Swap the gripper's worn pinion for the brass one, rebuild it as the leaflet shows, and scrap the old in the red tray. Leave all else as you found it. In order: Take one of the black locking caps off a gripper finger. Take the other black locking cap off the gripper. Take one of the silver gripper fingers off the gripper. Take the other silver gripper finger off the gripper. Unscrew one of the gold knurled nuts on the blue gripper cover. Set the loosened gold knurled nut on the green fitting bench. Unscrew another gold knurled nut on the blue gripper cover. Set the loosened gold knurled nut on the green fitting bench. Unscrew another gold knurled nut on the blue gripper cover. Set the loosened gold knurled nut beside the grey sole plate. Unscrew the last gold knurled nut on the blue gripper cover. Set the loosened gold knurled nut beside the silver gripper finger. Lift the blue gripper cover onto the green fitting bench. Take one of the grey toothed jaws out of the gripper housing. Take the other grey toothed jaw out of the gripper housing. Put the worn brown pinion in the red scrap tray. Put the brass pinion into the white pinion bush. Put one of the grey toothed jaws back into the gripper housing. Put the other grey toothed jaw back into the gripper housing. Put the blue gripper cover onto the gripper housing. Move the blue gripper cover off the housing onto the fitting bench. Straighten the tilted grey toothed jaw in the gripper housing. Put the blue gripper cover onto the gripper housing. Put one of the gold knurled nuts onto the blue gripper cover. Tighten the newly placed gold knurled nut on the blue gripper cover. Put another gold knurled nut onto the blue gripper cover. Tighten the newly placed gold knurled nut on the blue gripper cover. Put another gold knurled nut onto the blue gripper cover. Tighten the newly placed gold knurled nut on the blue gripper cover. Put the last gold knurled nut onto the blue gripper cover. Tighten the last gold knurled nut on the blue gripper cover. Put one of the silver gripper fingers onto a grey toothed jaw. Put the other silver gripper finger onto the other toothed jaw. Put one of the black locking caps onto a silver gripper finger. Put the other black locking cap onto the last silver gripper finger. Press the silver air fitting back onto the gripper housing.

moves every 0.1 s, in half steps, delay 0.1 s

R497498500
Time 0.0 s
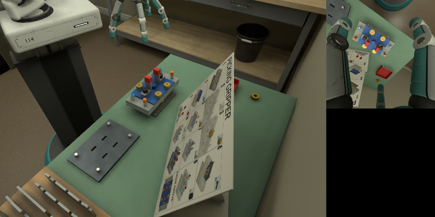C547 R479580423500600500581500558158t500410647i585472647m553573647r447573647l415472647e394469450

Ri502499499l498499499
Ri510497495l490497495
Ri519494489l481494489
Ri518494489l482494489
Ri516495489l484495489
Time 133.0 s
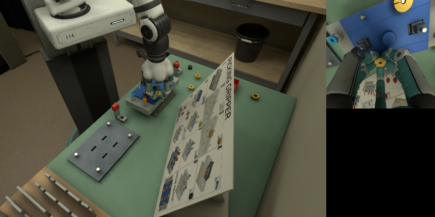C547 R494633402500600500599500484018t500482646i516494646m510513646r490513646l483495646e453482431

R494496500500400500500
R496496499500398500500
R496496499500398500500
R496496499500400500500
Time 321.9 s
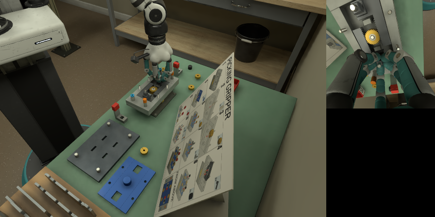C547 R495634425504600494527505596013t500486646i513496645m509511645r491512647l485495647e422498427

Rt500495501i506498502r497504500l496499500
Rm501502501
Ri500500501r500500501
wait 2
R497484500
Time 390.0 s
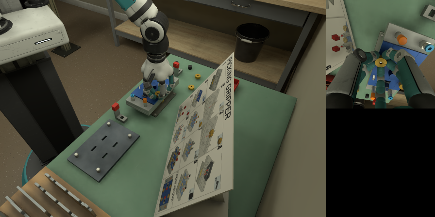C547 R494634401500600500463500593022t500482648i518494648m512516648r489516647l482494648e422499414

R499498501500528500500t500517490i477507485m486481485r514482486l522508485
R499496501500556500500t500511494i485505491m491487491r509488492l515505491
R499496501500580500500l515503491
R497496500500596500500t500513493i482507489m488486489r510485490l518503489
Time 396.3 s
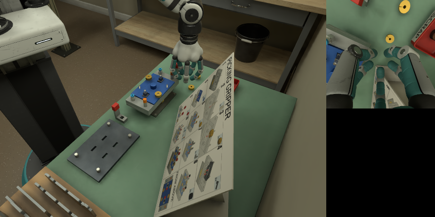C547 R520631423500600500552500415032t500476646i523492647m514520647r485520647l477493647e434516425

R520510519501446499500
R512504511500464497500
R504502507499482499500
hold
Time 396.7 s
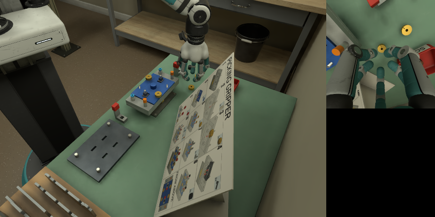C547 R527635429500600500589500454032t500476646i523492647m514520647r485520647l477493647e437522427

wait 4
R497496500
hold
hold
hold
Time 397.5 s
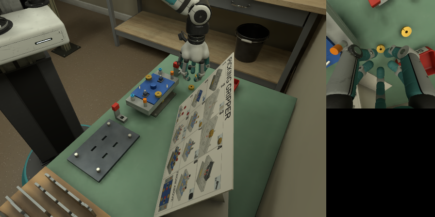C547 R527635429500600500590500456032t500476646i523492647m514520647r485520647l477493647e438523427

R496510502
R497524500
R497542500
R497552500
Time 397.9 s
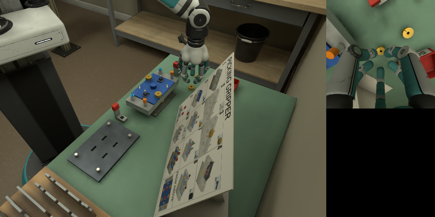C547 R527638429500600500590500456032t500476646i523492647m514520647r485520647l477493647e438525427

R497546500
R497532500
R497520500
R497514500t500501500i498501500m499499500r502498500l502500500
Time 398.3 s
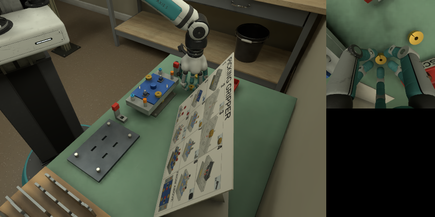C547 R528648429500600500590500456032t500476646i523492647m514520647r485520647l477493647e440531427

Rt500505500i495502500m497496500r503496500l505501500
R496500502r503496500
Rt500505500i494502500m497496500r503495500l505502500
Rt500505500i494502500m497496500r504495500l505502500
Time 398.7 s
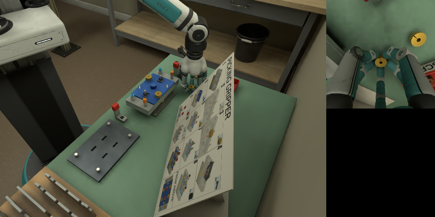C547 R527650429500600500590500456024t500480646i519494647m512517647r488517647l481493647e441533427

Rt500505500i494502500m499498500r504495500l505502500
Rt500503498i494502497m497495497r504496497l505502497
Rt500508495i486504491m492488492r509488491l513504492
Rt500514491i478507485m487482486r513482485l521507486
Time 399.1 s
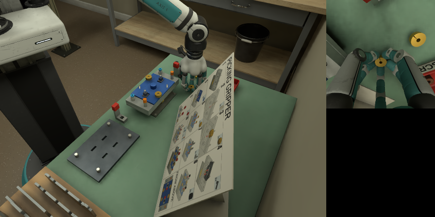C547 R527650429500600500590500456021t500482647i517494648m511516647r489515648l483494647e441532427

Rt500515491i477508484m487481486r513481485l522507485
Rm488482487l521507486
hold
Rl521506487
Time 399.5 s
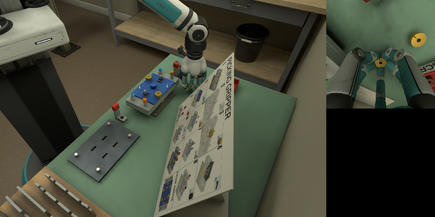C547 R527650429500600500590500456018t500483646i516494647m510514646r490514646l484495646e441532427

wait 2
R497482500
R497462500501496499500
R490434496501474499500
R480410489500450500500i479509486l521505487
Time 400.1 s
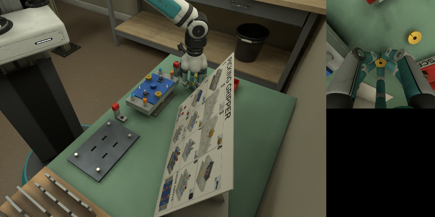C547 R527645429500600500591500460018t500483646i516494647m510514646r490514646l484495646e440530427

R473408485500428500500
R467420483500410500500
R464448480499402501500
R464472480499402501500i478510485m492482488r512483487l521503487
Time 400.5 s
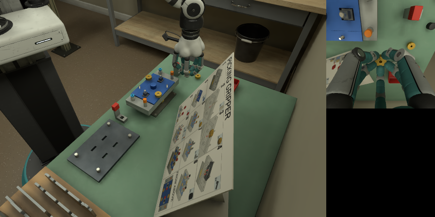C547 R521627425501600500598499518018t500482646i517494647m508515646r490513646l484496646e433514425

R464490483500402500500
R464496483500402500500
R465500481499402501500
R465500481499402501500
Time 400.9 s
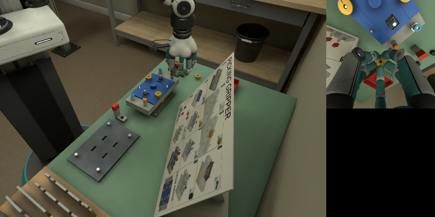C547 R514625421500600500559500581018t500482646i517494647m508515645r490513646l484495646e429506424

R465500481500402500500m493481489r512483488l522502487
R463502481500402500500
R466504484500408500500
R470502485500418500500
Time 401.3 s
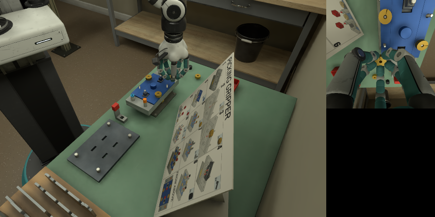C547 R507626417500600500488500599018t500482646i517494647m509515646r490513646l484495646e425502422

R477500487500436500500
R483500492500456500500
R489500498500474500500
Rt500516491i478511485m494481489r512484488l522501487
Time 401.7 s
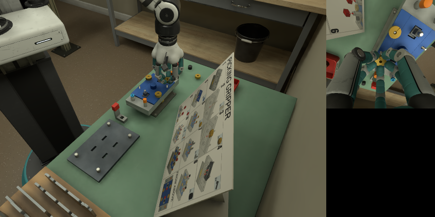C547 R502627414500600500447500585018t500482646i517494647m509515646r490513646l484495646e423500420

hold
hold
R497508500
R497518500
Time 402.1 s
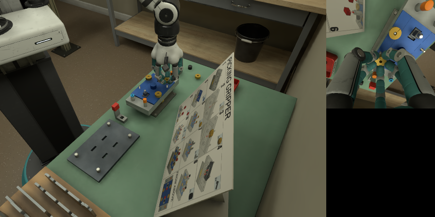C547 R502627414499600500446500584018t500482646i517494647m509514646r490513646l484495646e423500420

R499516501
R497510503500500497500
R496506502i478511484m495480489r511484488
R497506500
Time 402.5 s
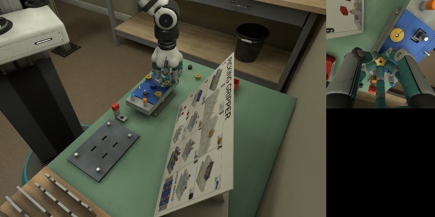C547 R502631414500600500446500584018t500482646i517494647m509514646r490513646l484495646e425501420

R497506500
R497506500
Ri477511484r511485489l521500487
hold
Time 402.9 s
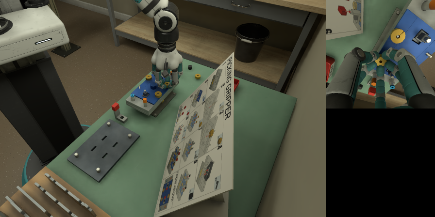C547 R502632414500600500446500584018t500482646i517494647m510514646r490513646l484495646e425502420

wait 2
R497500500500530500500
R497500500501562501500
R497500500501582501500
R497500500500596500500
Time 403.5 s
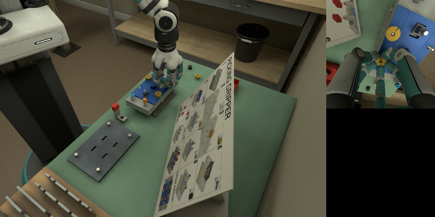C547 R502632414500600500466500594018t500482646i517494647m510514646r490513646l484495646e426502420

R496500502500602500500
R496500502500602500500t500516490m495480489r510485490l521499488
R496500502500602500500
R496500502500602500500
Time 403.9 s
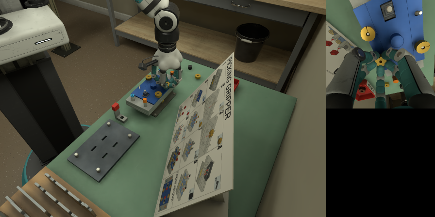C547 R502633414500600500539500592018t500482646i517494647m510514646r490513646l484495646e426502420

R496500502500602500500
R496502502500602500500
R496502502500602500500
R496500502500602500500
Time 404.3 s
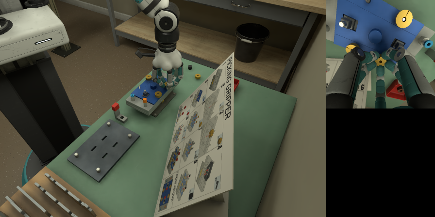C547 R502633414500600500593500537018t500482646i517494647m510514646r490513646l484494646e426502420

R496502502500602500500
R496502502501602499500
R496502502501602499500
R497502503500602500500
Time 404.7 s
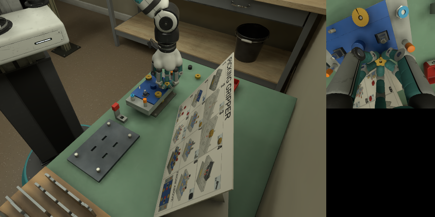C547 R502633414500600500592500461018t500482646i517494647m510514646r490513646l484494646e426502420

R497502503501602501500
R497502503500602500500i477512483m496480489r509486490l521498488
R497502503500602500500
R497502503500602500500
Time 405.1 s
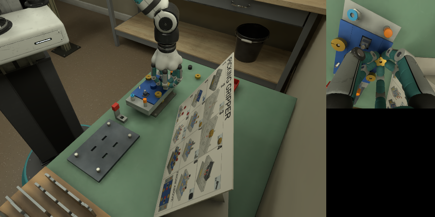C547 R502633414500600500538500408018t500482646i517494646m510514646r490513646l484494646e426502420

R499502501500602500500
R499502501500602500500
R499502501500602500500
R499502501500602500500
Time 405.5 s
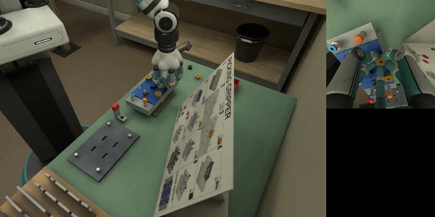C547 R502633414500600500462500407018t500482646i517494646m510514646r490513646l484493646e426503420

R497502500500598500500t500513493i483509489m497484492r508488493l514505492
R497502500500588500500t500504498i494503497m499494498r503496498l503504499
R497502500500572500500t500499500i500499500m501500500r501500500l498503501
R497500500499542499500i501500500r499500500l497502501
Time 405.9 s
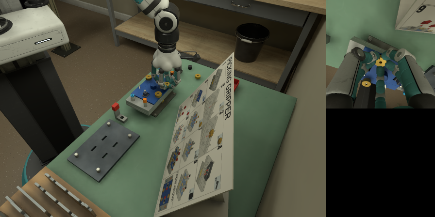C547 R502633414500600500410500457019t500483645i517494646m510515646r489514646l487488645e426503420

R497500500499510499500t500499500i501500500m500500499r499500500l498502500
R497498500500472500500t500499500m500500499l498501500
R497494500500440500500t500497500i502500500m501502500r498501499l497500500
R497492500501418499500t500497500i503500500m502501500l497500500
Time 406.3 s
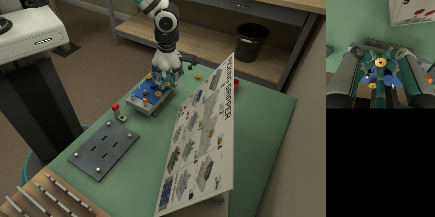C547 R502633414500600500405500470022t500481646i518493647m511516646r488516647l484490646e426503420

R497492500501406499500i502499500m502501500r499502499l497500499
R497496500500400500500t500501500m501500500l499500500
R497498500500398500500t500500501i502499500m501501500r499502500l498501500
R497498500500398500500t500499501l498502501
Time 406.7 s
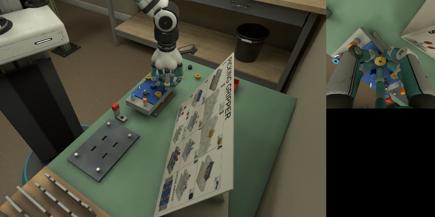C547 R502632414500600500451500413027t500478646i520493647m513517646r487517646l481490646e425502420

R497498500500400500500r500501501
R496498502500400500500i501500500m501501501r500501501l498502501
R496498502500400500500t500499500l499501500
R497496500500398500500l499501500
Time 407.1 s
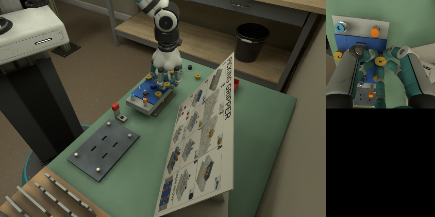C547 R502632414500600500516500401029t500477647i522492646m513518646r486518646l479492647e425502420

R497496500500398500500
R499498501501400499500
R499498501501400499500
R497498500500398500500
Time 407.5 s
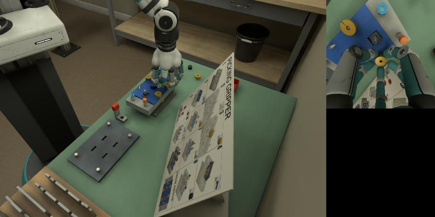C547 R502632414500600500586500450030t500477647i522493646m514519647r486519647l478493647e425502420

R497498500500398500500
R497498500500400500500
R497496500500400500500
R497498500499398499500
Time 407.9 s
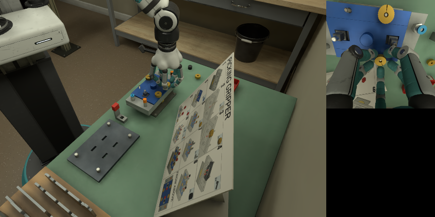C547 R502632414500600500597500525031t500477647i522493646m514519647r486519647l478493647e425502420

R497498500499398499500
R497498500500400500500
R497498500500400500500
R497500500500400500500
